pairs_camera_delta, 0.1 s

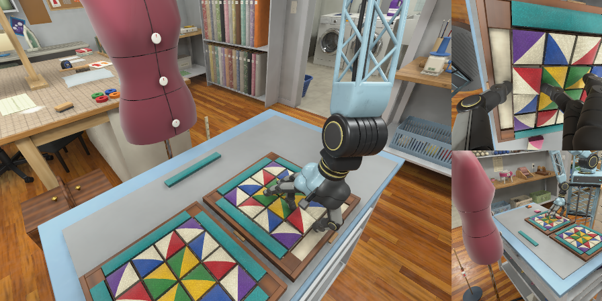R 215 172 619, -8 73 68, -66 -56 51, 55, tips 0 -40 176, 30 112 167, 0 38 178, -30 111 168. Base. Camera 563, -5 -81 -58

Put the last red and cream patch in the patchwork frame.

position x=-2 y=-11 z=-7 rotation rx=+0.0 ry=-0.1 rz=+0.1 grip=+8 thumb thumb_x=+0 thumb_y=-4 thumb_z=+0 index index_x=+0 index_y=+0 index_z=+0 middle middle_x=+0 middle_y=+4 middle_z=+0 ring ring_x=+0 ring_y=+0 ring_z=+0 | base forward=+0 left=+0 turn_left=+0.0
